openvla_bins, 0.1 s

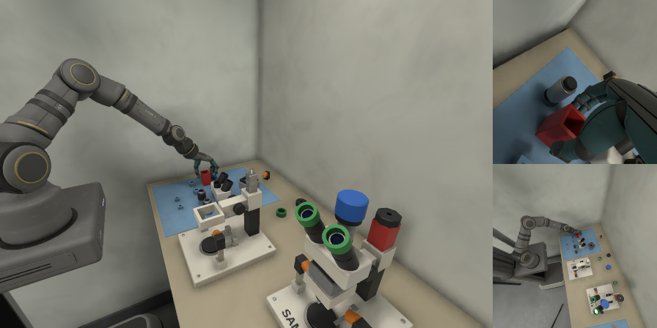R -168 43 965, 1 90 43, 91 -18 37, 48, tips 12 9 104, 17 70 105, 3 70 105. Base. Camera 1284, -1 -90 -44

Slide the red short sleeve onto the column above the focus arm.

128 128 128 128 128 128 109 128 133 128 128 123 128 128 124 128 128 128 128
